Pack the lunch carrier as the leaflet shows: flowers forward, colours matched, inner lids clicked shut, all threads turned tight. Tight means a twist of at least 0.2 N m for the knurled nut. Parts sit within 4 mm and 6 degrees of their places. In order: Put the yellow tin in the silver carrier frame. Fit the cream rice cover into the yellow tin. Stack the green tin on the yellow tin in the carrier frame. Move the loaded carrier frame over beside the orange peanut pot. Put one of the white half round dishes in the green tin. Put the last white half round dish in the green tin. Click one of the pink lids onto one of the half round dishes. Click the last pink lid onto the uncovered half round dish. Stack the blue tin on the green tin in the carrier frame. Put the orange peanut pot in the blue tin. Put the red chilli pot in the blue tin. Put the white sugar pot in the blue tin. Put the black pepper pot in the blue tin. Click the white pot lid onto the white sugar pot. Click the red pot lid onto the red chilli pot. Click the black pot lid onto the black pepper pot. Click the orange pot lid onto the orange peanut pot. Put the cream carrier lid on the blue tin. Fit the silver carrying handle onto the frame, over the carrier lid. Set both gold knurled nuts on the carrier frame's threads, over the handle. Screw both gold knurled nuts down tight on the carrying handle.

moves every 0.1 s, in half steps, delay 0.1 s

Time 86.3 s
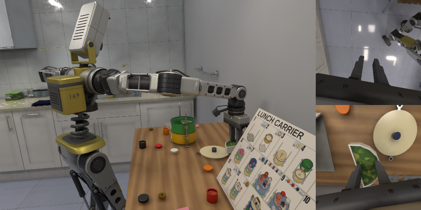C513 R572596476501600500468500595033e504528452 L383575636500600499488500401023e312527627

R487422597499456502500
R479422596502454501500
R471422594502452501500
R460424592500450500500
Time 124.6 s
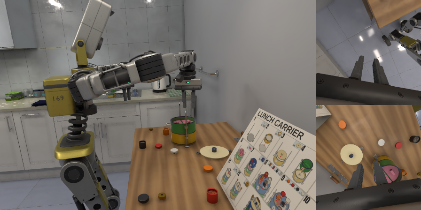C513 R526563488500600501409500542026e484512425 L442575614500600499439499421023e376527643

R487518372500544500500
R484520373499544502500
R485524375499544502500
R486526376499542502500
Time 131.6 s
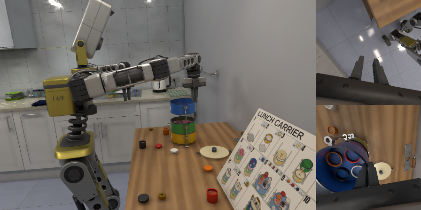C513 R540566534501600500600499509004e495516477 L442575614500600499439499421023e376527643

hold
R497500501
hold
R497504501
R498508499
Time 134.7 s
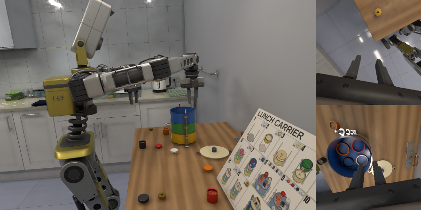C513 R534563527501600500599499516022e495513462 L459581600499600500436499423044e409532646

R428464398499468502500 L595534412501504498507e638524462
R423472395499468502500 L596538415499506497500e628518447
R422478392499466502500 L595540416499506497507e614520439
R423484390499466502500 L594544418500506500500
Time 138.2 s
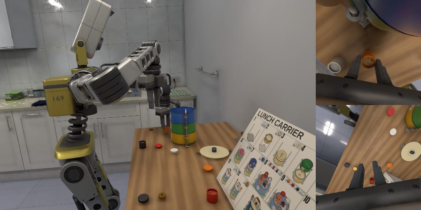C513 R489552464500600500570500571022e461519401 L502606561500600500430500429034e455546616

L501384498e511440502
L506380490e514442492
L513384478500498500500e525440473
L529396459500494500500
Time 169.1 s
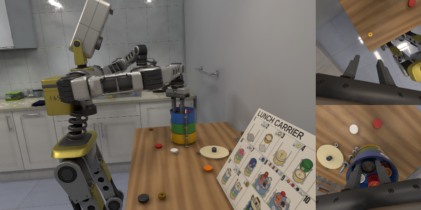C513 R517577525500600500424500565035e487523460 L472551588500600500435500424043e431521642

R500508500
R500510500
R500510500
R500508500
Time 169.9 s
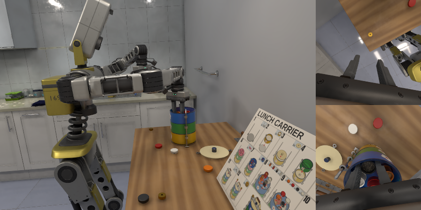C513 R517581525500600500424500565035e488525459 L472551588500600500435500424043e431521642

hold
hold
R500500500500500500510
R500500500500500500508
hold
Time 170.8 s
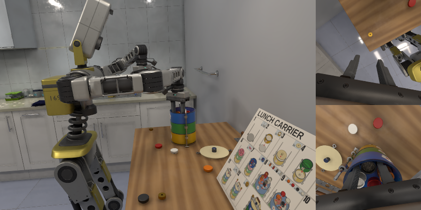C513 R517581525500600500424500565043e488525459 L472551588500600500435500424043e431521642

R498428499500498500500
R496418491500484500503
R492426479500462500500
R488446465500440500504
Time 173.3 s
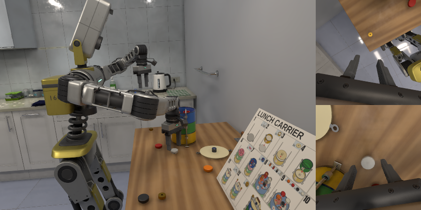C513 R508612500500600500430500429061e482543434 L472551588500600500435500424043e431521642

R500518500
R500514500500500500487
R500508500
R500504500
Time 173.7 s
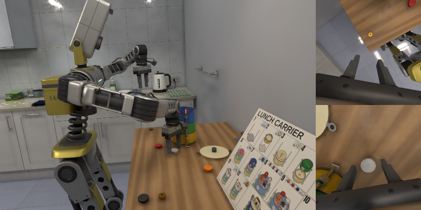C513 R509616500500600500430500428048e481545435 L472551588500600500435500424043e431521642

hold
R500500500500500500477
hold
hold
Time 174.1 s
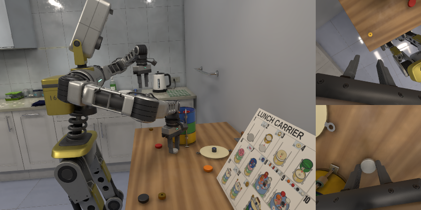C513 R508616500500600500430500428035e481545435 L472551588500600500435500424043e431521642

hold
R502498501
R500486500
R500468500
R500440500
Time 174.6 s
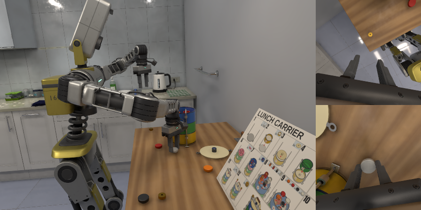C513 R508614500501600500430500428035e481544435 L472551588500600500435500424043e431521642

R500414500
R500390500
R502378501
R507374508
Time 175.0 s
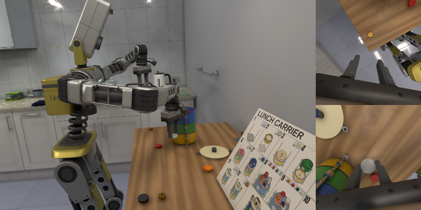C513 R509593500501600500430501428035e482536433 L472551588500600500435500424043e431521642

R513376517e509434524
R528384532499498502500
R541396549
R552426565500496500500
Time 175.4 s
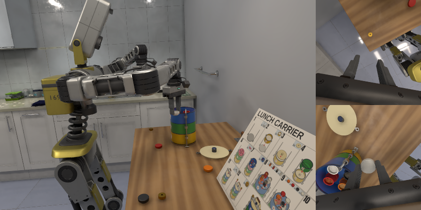C513 R513567505500600500431500428035e484522438 L472551588500600500435500424043e431521642

R562458576
R566500578501496498500
R562534573501496498500
R542560550
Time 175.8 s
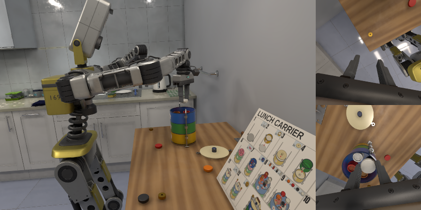C513 R527562523499600500433499426035e487518465 L472551588500600500435500424043e431521642

R524570526
R511560509
R503542502
R500522500
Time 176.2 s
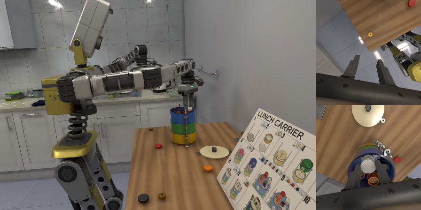C513 R531574527500600500433500425035e487524469 L472551588500600500435500424043e431521642

hold
hold
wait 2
R503502499
R503504499
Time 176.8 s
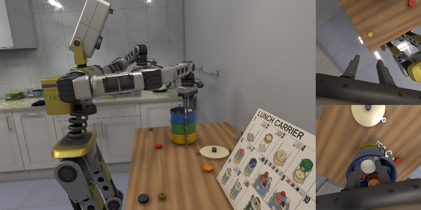C513 R531575526500600500433500425035e487524469 L472551588500600500435500424043e431521642

R502508501
R500510500
R500512500
R500512500
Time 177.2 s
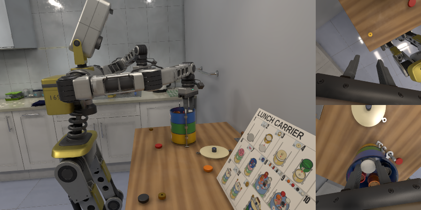C513 R531577526500600500433500425035e487525469 L472551588500600500435500424043e431521642

R500510500
R500510500
R500512500
R500500500
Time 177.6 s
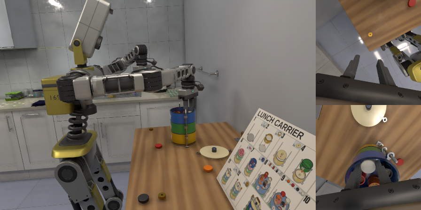C513 R531578526500600500433500425035e487526469 L472551588500600500435500424043e431521642

hold
hold
hold
hold
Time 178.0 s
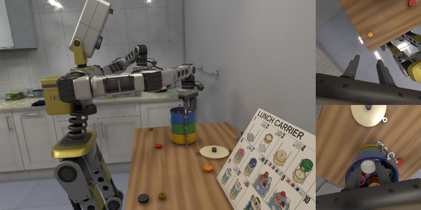C513 R531578526500600500433500425035e487526469 L472551588500600500435500424043e431521642

hold
R500510500
R500520500
R500526500
R500532500
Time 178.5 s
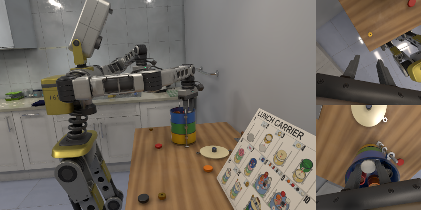C513 R531579526501600500433501426035e487526469 L472551588500600500435500424043e431521642

hold
hold
R500518500
R500506500
R500504500
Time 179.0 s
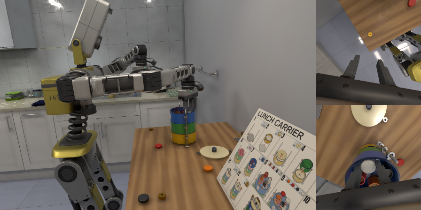C513 R531579526501600500433501426035e487526469 L472551588500600500435500424043e431521642

hold
hold
hold
R500500500
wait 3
R500500500500500500510
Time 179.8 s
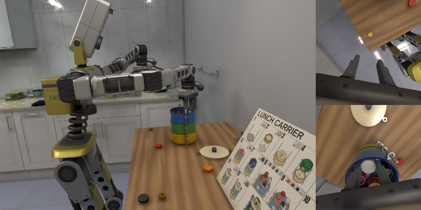C513 R531579527500600500433500425035e487526469 L472551588500600500435500424043e431521642

R500500500500500500508
hold
hold
hold
R500490500 L502506492500496500500
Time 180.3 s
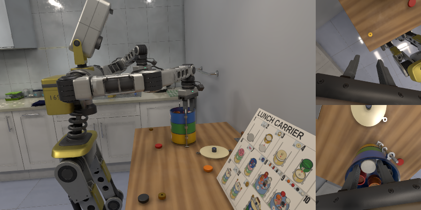C513 R531579527500600500433500425043e487526469 L472551588500600500435500424043e431521642

R500476500 L505514480500492500503
R498452496 L512528456500480500500
R494430490 L518542434500466500503
R481418468 L522556415500456500500
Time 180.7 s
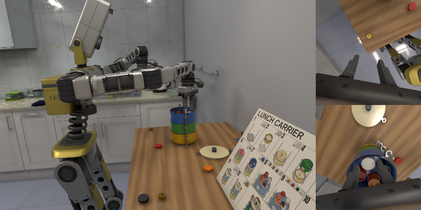C513 R531573526500600500433500425043e487523469 L473554584500600500441500419046e435521640

R463420444 L524566403498448499500
R447436420 L524568396498446499500
R435452404 L524570396498446499505e588514433
R431466395e472472377 L526572400498446499500e581518425
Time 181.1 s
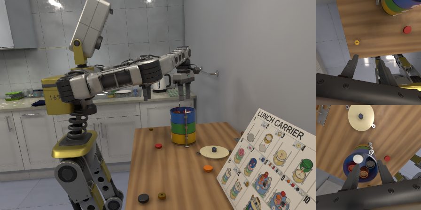C513 R522555513501600500433501425043e485514448 L479570561499600500479500402054e458524626

R430476394e462474383 L526572400498444499503
R426486392 L526574400498446499500
R426490392498502503500 L525576401498448499503
R426494392 L524578403498448499500
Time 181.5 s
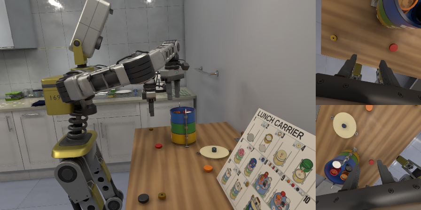C513 R506550490501600500433501426043e475512423 L484586539499600500519500402060e473531607

R426498392 L524580407498450499500
R427502390 L521580420500462500500
R428506393 L518576434500478500500
R435508402 L512560460499490497500e506528457
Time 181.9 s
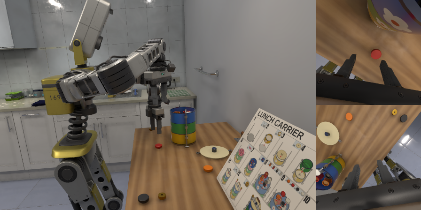C513 R491550466501600500433500426043e458516402 L489603520499600501549501413060e479542589

R441508415 L507540483
R456506437 L505520496
R472506461 L502508501
R486504480
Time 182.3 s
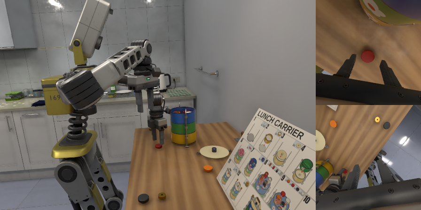C513 R480551450500600500433500426043e443520392 L490611516500600500551500414060e479544586

hold
hold
hold
L501504503
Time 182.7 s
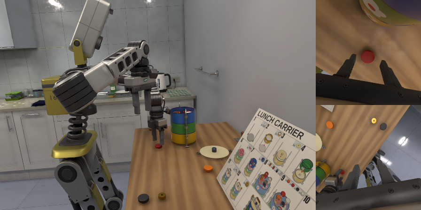C513 R478551449500600500433499426043e442520392 L490611516500600500551500414060e479544587

L501510503499500502500
L501516503
L501520503
L502520501
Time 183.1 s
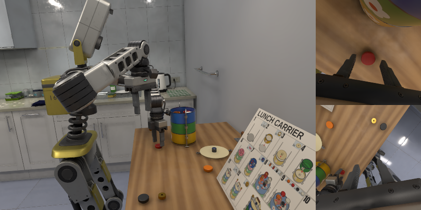C513 R478552449500600500433499426043e442520392 L490614517499600500551500414060e479546587

L500516500500500500488
hold
L500504500
hold
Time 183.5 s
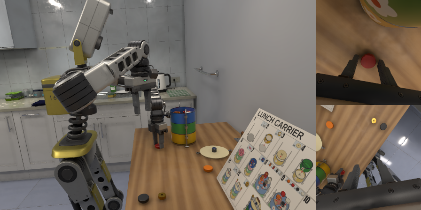C513 R479552449500600500433499426043e442520392 L490616517499600500551500414048e478547587

L500500500500500500477
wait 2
L500500500
L500498500
L500486500
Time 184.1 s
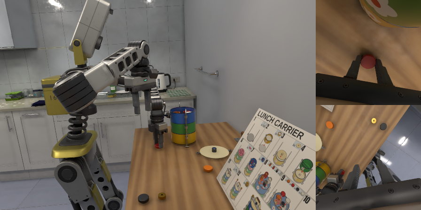C513 R479552449500600500433499426043e442520392 L490616517499600500551500414035e478547587

L500466500
L500436500
L502408501e509450505
L507386504502498501500e508436509
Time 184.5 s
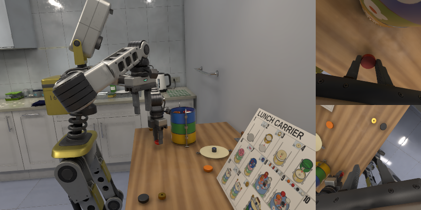C513 R479552449500600500433499426043e442520392 L490606517500600499551500414035e479540588

L516374509502496501500e506430510
L531374518502494501500
L547380527500490500500
L564392537500484500500
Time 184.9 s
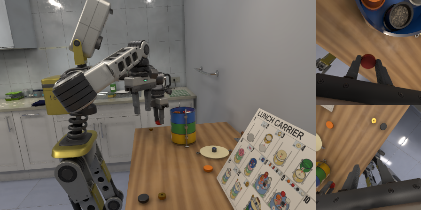C513 R478552449500600500433499426043e442520392 L495579520500600500554500416035e480526591

L579408546500480500500
L593430554500476500500
L602454559501474498500
L598490555501476498500
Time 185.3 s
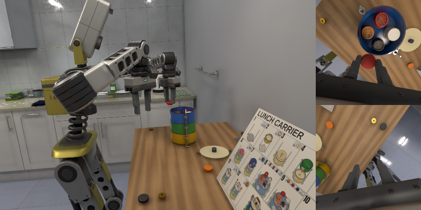C513 R478552449500600500433499426043e442520392 L513561530499600499567500426035e479519592

L586524548501480498500
L558556532501488498500e501520498
L531574518
L512566507
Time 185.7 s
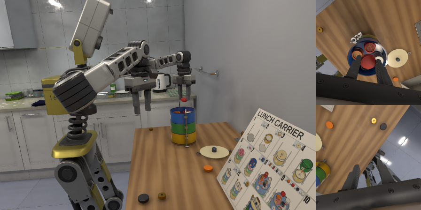C513 R479552449500600500433499426043e442520392 L528565539499600499576500435035e479521591

L504544500
L501522498
hold
hold
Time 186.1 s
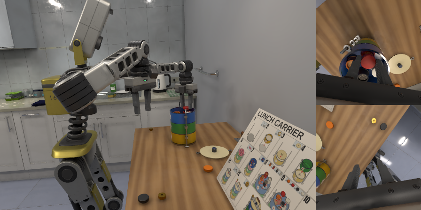C513 R479551449500600500433499426043e442520392 L530575540500600500576500435035e480526591

hold
L499500502
L500502504
L500504504
L501508503
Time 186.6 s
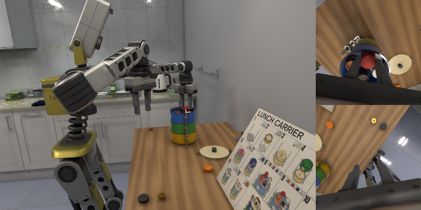C513 R478552449500600500433499426043e442520392 L530576540500600500576500435035e480526592

L500510500
L500512500
L500512500
L500512500
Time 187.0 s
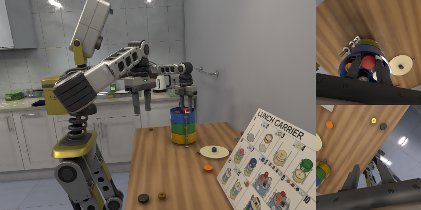C513 R478552449500600500433499426043e442520392 L530578540500600500576500435035e479527592

L500510500
L500510500
L500514500
L500500500
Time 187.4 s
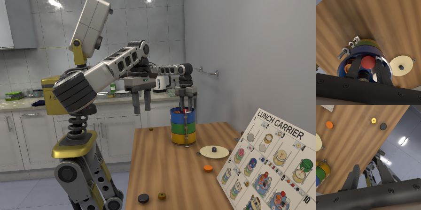C513 R478551449500600500433499426043e442520392 L530579540500600500576499435035e479528592

hold
hold
hold
hold
hold
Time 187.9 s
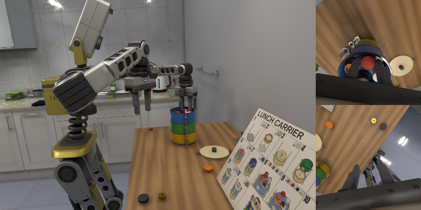C513 R478552449500600500433499426043e442520392 L530579540500600500576500435035e479528592

L500510500
L500520500
L500526500
L500532500
L500532500
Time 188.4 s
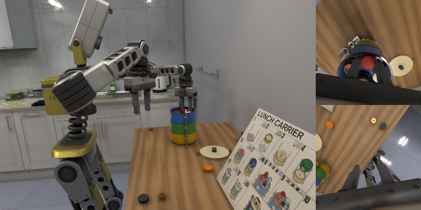C513 R478551449500600500433500426043e442520392 L530579540501600500576499435035e479528592

L500530500
L500518500
L500506500
L500504500
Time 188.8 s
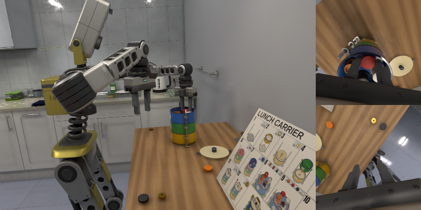C513 R478552449500600500433499426043e442520392 L530579540500600500576500435035e480528592

hold
L500504500
hold
L500500500
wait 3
L500500500500500500510
L500500500500500500508
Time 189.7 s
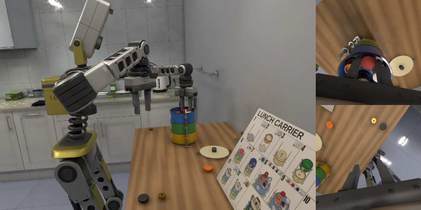C513 R478551449500600500433499426043e442520392 L530579540500600500576500435035e480528592

hold
R509506496 L500492500
R522512490500500500503 L500478500
R542526476 L499452502
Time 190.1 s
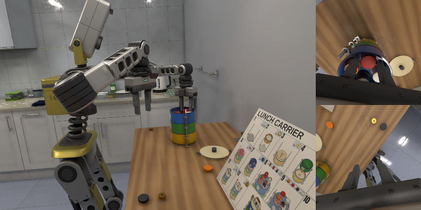C513 R480552448500600500433499426043e442521392 L530578540500600500576500435043e480527592

R561542464500500500503 L494430506
R572560452500502500500 L476418521
R574576441500502500504 L456418537
R553590433 L436430555e469470570
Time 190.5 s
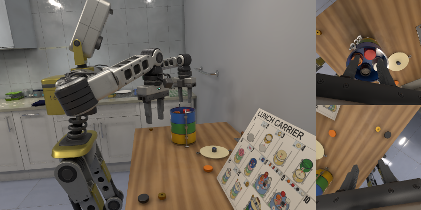C513 R491561441499600500432499426049e442524392 L527565542500600500576500435043e479522594

R527600430499502497503 L419446568e450460589
R491604432 L409464577e440470595
R460602437499502497503 L405476579e431486594
R436596447 L404486578e428502588
